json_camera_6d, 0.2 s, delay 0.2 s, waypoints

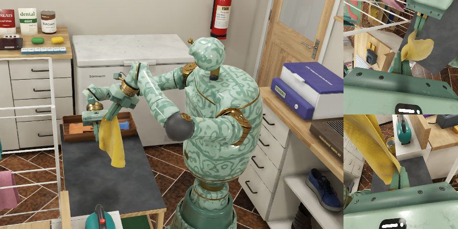R -295 99 1605, 20 88 -42, -95 8 -29, 2. L -234 9 1489, -57 77 28, 71 30 64, 2. Base. Camera 1132, 8 -86 -50
{"right": {"position": [-0.295, 0.099, 1.605], "rotation": [0.228, -0.461, -0.857, -0.953, 0.075, -0.294], "gripper": 0.002}, "left": {"position": [-0.234, 0.009, 1.489], "rotation": [-0.408, -0.564, 0.718, 0.713, 0.295, 0.636], "gripper": 0.002}, "base": [0.000, 0.000, 0.000]}

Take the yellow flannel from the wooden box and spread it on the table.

{"right": {"position": [-0.295, 0.099, 1.605], "rotation": [0.230, -0.462, -0.857, -0.952, 0.074, -0.295], "gripper": 0.000}, "left": {"position": [-0.234, 0.009, 1.490], "rotation": [-0.415, -0.563, 0.715, 0.709, 0.292, 0.642], "gripper": 0.000}, "base": [0.000, 0.000, 0.000]}
